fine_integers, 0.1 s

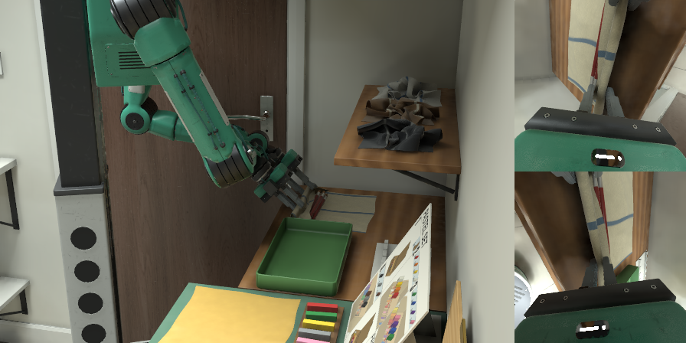R 466 56 833, 69 -28 -67, 62 -24 74, 12. L 519 178 832, 69 -28 -66, -62 23 -75, 24. Base. Camera 113 -1744 1629, 12 93 -35, 99 -13 -1
46603,5596,83261,19680,13395,5913,1180,51926,17812,83157,-14259,20698,-9431,2369,0,0,0

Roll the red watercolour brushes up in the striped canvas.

46582,5580,83273,19684,13395,5921,831,51931,17812,83173,-14196,20679,-9382,1769,1,3,0
